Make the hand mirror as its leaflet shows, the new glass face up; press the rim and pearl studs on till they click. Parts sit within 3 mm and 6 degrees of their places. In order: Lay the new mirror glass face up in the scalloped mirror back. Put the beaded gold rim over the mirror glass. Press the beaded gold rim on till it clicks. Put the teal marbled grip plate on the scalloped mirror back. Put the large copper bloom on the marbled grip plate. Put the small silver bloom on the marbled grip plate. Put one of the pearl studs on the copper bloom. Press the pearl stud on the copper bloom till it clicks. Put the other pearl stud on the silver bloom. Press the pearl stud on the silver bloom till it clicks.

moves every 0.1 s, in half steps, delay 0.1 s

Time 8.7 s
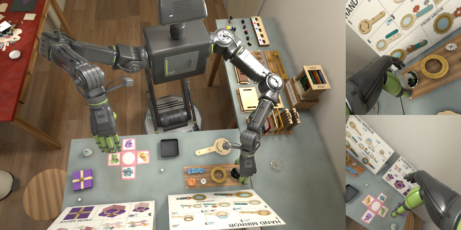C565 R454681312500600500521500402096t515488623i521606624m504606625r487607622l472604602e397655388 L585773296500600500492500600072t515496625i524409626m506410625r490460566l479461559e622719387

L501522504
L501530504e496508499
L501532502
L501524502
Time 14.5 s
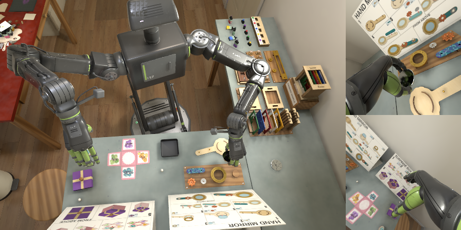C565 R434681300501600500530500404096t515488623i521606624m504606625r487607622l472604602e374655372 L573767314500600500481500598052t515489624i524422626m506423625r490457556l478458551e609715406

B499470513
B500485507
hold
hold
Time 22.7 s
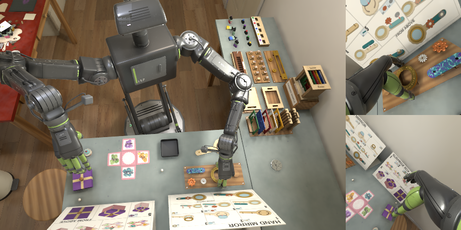C565 R429681295500600500533500405096t515488623i521606624m504606625r487607622l472604602e363655364 L562781294500600500495500600093t515507624i524399626m506399626r490460566l478460559e587722391

L501498502
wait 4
L501498502t500494500i500505500m500504500
L503498503
Lt500495500m500504500
Lt500495500i500504500m500504500
Lt500494500i500504500m500504500
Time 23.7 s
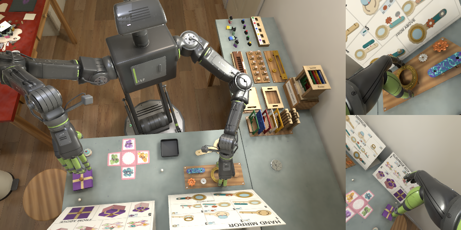C565 R429681295500600500533500405096t515488623i521606624m504606625r487607622l472604602e363655364 L563781295500600500494500600083t515501624i524404626m506403626r490460566l478460559e587722391

Lt500494500i500504500m500504500
Lt500498500i500504500m500504500
Lt499500500i500499500m500505500
hold
Lt500496500i500501500m500500499
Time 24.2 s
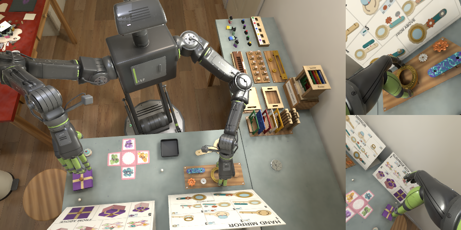C565 R429681295500600500533500405096t515488623i521606624m504606625r487607622l472604602e363655364 L563781295500600500494500600075t515498624i524407626m506409626r490460566l478460559e587722391

Lt501489500i499505500m500502499r500500499l500500499
Lt501484500i499508500m500505499r500500497l501500497
Lt501484500i499508501m500508500
Lt501484500i500509501m500509500r500500497l501499497
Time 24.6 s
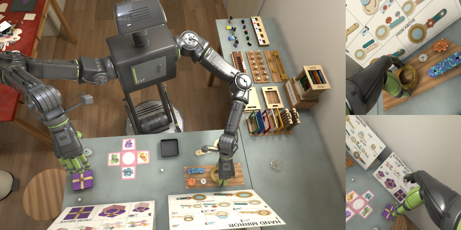C565 R429681295500600500533500405096t515488623i521606624m504606625r487607622l472604602e363655364 L563781295500600500494500600073t515496624i524408625m506408625r490460564l479460557e587722391

Lr500500497l500500498
Lt500484500r500500497l500500498
Li499509500r500500497l500500498
hold
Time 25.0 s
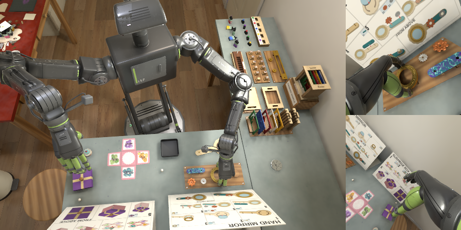C565 R429681295500600500533500405096t515488623i521606624m504606625r487607622l472604602e363655364 L563781294500600500494500600072t515496624i524409626m506409625r490460560l479460554e587722391

Lr500499497l500499498
L499494502
L499484502
L501470504r499499499l500499498
L503452511500496500500
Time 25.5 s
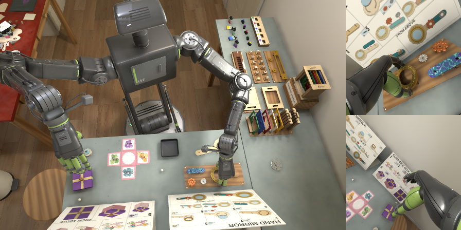C565 R429681295500600500533500405096t515488623i521606624m504606625r487607622l472604602e363655364 L563780294500600500494500600072t515496624i524409625m506409625r490459557l479459552e587721391

L506440523500494500500e518470516
L513448549500492500500r500498499e531472538
L519464574500490500500e539480561
L526482592500488500500
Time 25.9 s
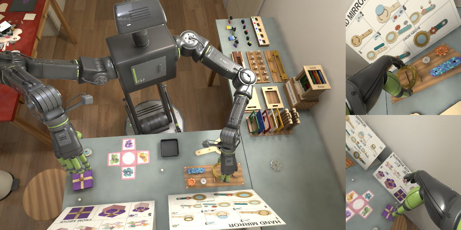C565 R429681295500600500533500405096t515488623i521606624m504606625r487607622l472604602e363654364 L564769300500600500490500600072t515496624i524409625m506409625r490458556l478458551e591716395

L528492599499488502500
L526502599501490502500
L524506592502490501500
L518518576502490501500
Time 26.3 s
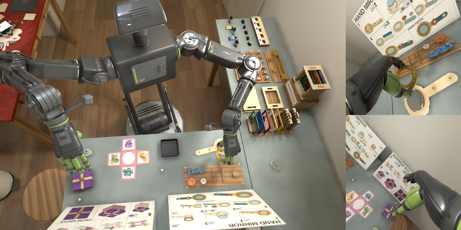C565 R429681295500600500533500405096t515488623i521606624m504606625r487607622l472604602e363655364 L569767320500600499482501598072t515496624i524409625m506409625r490457556l478458551e599714414

L513528556502492501500
L507536533
L504536516502496501500
L500528506
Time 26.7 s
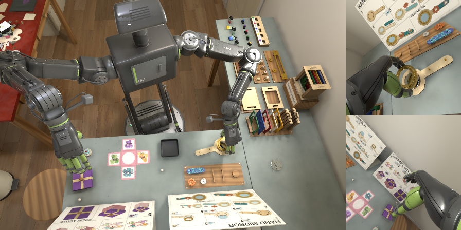C565 R429681295500600500533500405096t515488623i521606624m504606625r487607622l472604602e364654364 L573773332500600500476500597072t515496624i524409625m506409625r490457556l478458551e601715425

L499516502
L499506502
hold
L499498502
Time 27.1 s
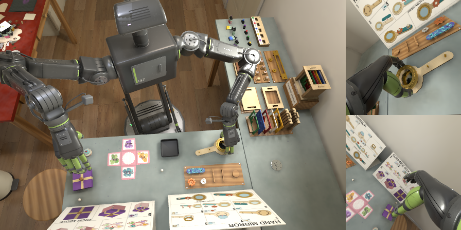C565 R429681295500600500533500405096t515488623i521606624m504606625r487607622l472604602e364654364 L573777333500600501475499597072t515496624i524409625m506409625r490457556l478458551e601716425

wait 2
L499498502498500499500
L501502502
L501506502
L499508502
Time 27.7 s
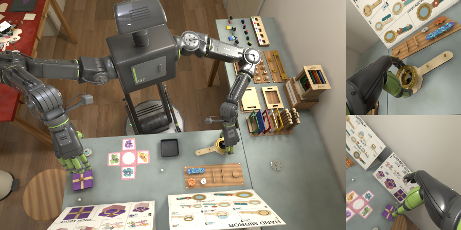C565 R429681295500600500533500405096t515488623i521606624m504606625r487607622l472604602e364654364 L573778333500600500475500597072t515496624i524409625m506409625r490457556l478458551e601717425

L499506502
L499506502
L499506502
L499506502
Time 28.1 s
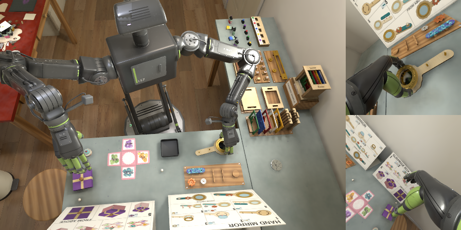C565 R429681295500600500533500405096t515488623i521606624m504606625r487607622l472604602e364654364 L573780333500600500475500597072t515496624i524409625m506409625r490457556l478458551e601717425

L499506502
L499506502
L499504502t502483500e501494496
Le501494496
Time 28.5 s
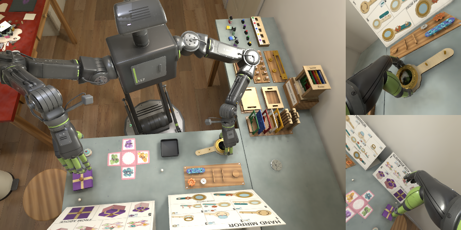C565 R429681295500600500533500405096t515488623i521606624m504606625r487607622l472604602e364654364 L573782333500600500475500597072t515496624i524409625m506409625r490457556l478458551e600718425

hold
hold
Lt500487500i499506501m500506500
Lt500496500i500502500m500502500
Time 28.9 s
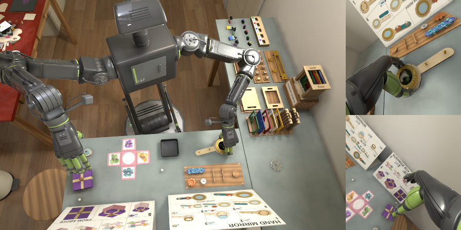C565 R429681295500600500533500405096t515488623i521606624m504606625r487607622l472604602e364655364 L573782333500600500475500597072t516496624i524409625m506409625r490457556l478458551e601717425

Lt500501500i500499500m500499500
Lt500503500i500497500m500497500
Lt500505500i500495500m500495500
Lt500509500i500493500m500492500r500502504l500502504
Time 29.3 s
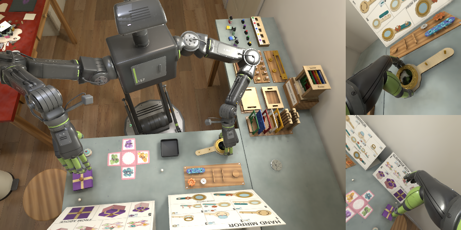C565 R429681295500600500533500405096t515488623i521606624m504606625r487607622l472604602e364655364 L573782333500600500475500597077t516499624i524406625m506407625r490457556l478458551e601717425

Lt500506500i500496500m501492500r500501503l500501503
Li500499500m501497500r500502507l501502505
Lt499500500r500500504
Lr500500504l500500502
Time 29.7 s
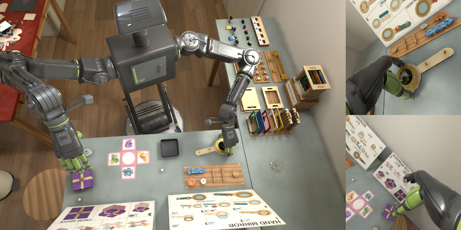C565 R429681295500600500533500405096t515488623i521606624m504606625r487607622l472604602e364655364 L573782333500600500475500597090t516506624i524401625m506400625r490459562l479461556e601717425

L500496500m500501500r500500502l500500502
L500488500r500500502l500501502
L499480502l501501503
L499480502r500501501
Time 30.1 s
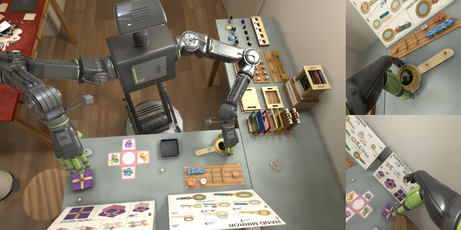C565 R429681295500600500533500405096t515488623i521606624m504606625r487607622l472604602e364655364 L573780333500600500475500597090t515506624i524401625m507401625r490459565l479461558e601717425

L499484502r500501501
hold
hold
hold
